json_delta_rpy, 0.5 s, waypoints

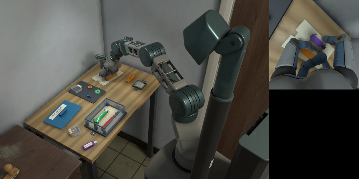R 815 -183 805, 44 2 -90, 6 -100 0, 35, tips 0 -25 157, 49 0 157, 0 29 159, 24 0 99. Base. Camera -260 649 1827, 54 -54 -65, -70 -71 0

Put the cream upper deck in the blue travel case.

{"arm": {"position": {"x": -15.6, "y": 13.4, "z": 33.6}, "rotation": {"roll": 0.0, "pitch": 0.0, "yaw": 0.5}, "grip": 0.13, "thumb": {"thumb_x": 0.0, "thumb_y": 7.9, "thumb_z": -3.3}, "index": {"index_x": -0.5, "index_y": 0.0, "index_z": -0.5}, "middle": {"middle_x": 0.0, "middle_y": -10.8, "middle_z": -3.9}, "ring": {"ring_x": -0.4, "ring_y": 0.0, "ring_z": 0.4}}, "base": {"forward": 0.1, "left": 0.0, "turn_left": 0.0}}
